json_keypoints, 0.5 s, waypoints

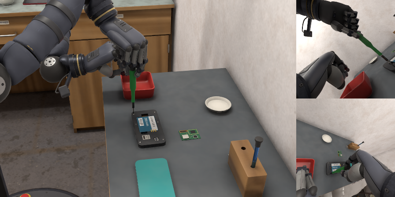R 412 -52 1020, 1 -9 -100, 93 -37 4, 2, tips 15 35 124, 16 59 125, 6 45 63, -10 43 56, -22 42 50. L 405 64 962, 84 25 -49, -51 3 -86, 0, tips 21 -44 80, 18 -48 125, 6 -43 74, -10 -40 67, -22 -39 60. Base. Camera 509 -868 1489, -6 83 -56, 100 7 -1
{"right": {"points": [410.6, -40.8, 1139.5, 401.5, -47.3, 1019.5, 422.3, -55.7, 1020.5], "thumb": [15.3, 34.7, 123.7], "index": [15.7, 59.2, 124.9], "middle": [6.4, 45.0, 62.9], "ring": [-10.3, 43.0, 55.9], "little": [-22.1, 42.1, 50.4]}, "left": {"points": [304.2, 34.7, 1021.1, 399.5, 64.5, 953.8, 409.7, 63.9, 971.0], "thumb": [20.9, -44.3, 80.4], "index": [17.6, -47.9, 124.6], "middle": [6.0, -43.4, 74.3], "ring": [-10.1, -39.8, 66.6], "little": [-22.3, -38.7, 59.9]}, "base": [0.0, 0.0, 0.000]}

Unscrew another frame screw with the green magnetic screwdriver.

{"right": {"points": [410.7, -40.9, 1141.2, 402.5, -47.9, 1021.3, 421.1, -55.4, 1022.1], "thumb": [16.6, 51.9, 117.6], "index": [18.7, 41.7, 118.1], "middle": [6.3, 45.1, 63.0], "ring": [-10.6, 42.4, 55.6], "little": [-21.7, 42.2, 50.4]}, "left": {"points": [304.4, 34.5, 1021.0, 399.6, 64.3, 953.7, 409.8, 63.7, 970.9], "thumb": [21.0, -44.0, 79.8], "index": [17.2, -47.6, 124.3], "middle": [6.0, -43.2, 74.8], "ring": [-10.1, -39.9, 66.5], "little": [-22.1, -38.9, 60.0]}, "base": [0.2, -0.1, 0.000]}
